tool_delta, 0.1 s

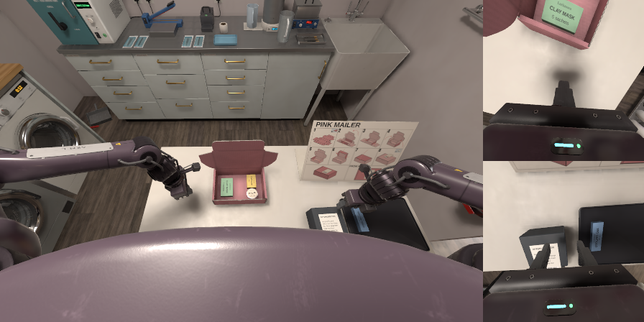R 403 650 178, 0 100 0, 100 0 4, 53. L -215 671 243, 13 99 0, 29 -3 -96, 0. Base. Head 0 60. Camera 784, 0 87 50, 100 0 0

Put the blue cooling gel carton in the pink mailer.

R485551498500500499497 B500500500
